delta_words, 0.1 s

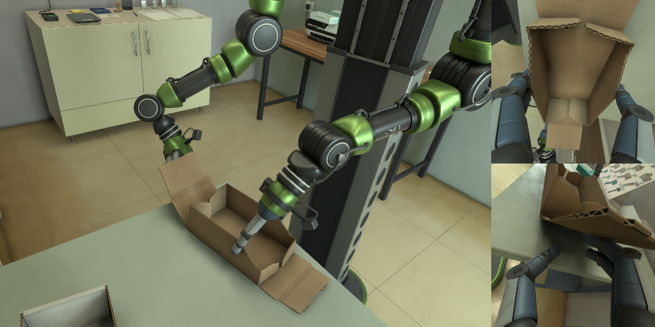R -94 552 698, 37 44 -82, -56 -60 -57, 35, tips 0 -27 146, 12 26 147, -12 25 147. L 73 523 529, -24 95 22, -63 2 -78, 117, tips 0 70 146, 12 -64 149, -12 -65 149. Base. Camera 592, 5 56 83, 100 -9 0

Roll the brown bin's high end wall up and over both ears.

R right 12 up 19 near 12 tipnear 1 ccw 8 tipleft 8 open 1t500500500i500501500m500500500 L down 2 tipaway 0 close 15t500476505i500522503m500524503 B500500500
